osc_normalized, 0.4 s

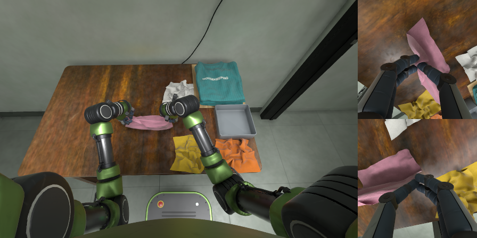R 513 45 142, 23 2 -97, -24 -97 -8, 0, tips 0 -6 146, 12 4 147, -12 5 148. L 513 250 143, 20 0 -98, 78 -60 16, 0, tips 0 7 146, 12 -5 148, -12 -6 147. Base. Head 0 60. Camera 100 1 859, 50 0 -87, 0 -100 0

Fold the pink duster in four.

[-0.207, -0.005, -0.227, -0.042, 0.051, 0.033, 1.00, 0.000, 0.000, 0.000, 0.000, 0.000, 0.000, 0.000, 0.000, 0.000, -0.208, -0.004, -0.231, 0.016, 0.069, -0.082, 1.00, 0.000, 0.000, 0.000, 0.000, 0.000, 0.000, 0.000, 0.000, 0.000, 0.000, 0.000, 0.000, 0.000, 0.000]
